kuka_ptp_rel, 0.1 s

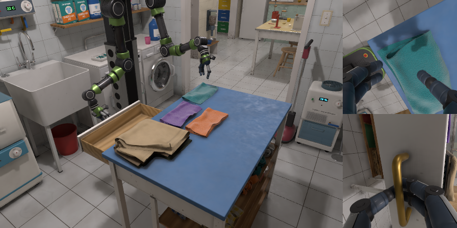R joints 98 -10 85 26 -79 -104, 217 -506 770, 91 0 -41, 41 0 91, 0, tips 0 -4 142, 12 0 142, -12 0 142. L joints -9 12 104 15 -78 159, 579 115 963, 0 0 -100, 85 -53 0, 57, tips 0 38 145, 12 -36 147, -12 -36 147. Torso joints 690. Base. Camera 1364 -1400 1638, -51 70 -51, 82 57 -3

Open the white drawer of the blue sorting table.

R: PTP_REL {A1 0.30, A2 0.03, A3 -0.03, A4 -0.04, A5 -0.13, A6 -0.27}
L: GRIP(57.3)
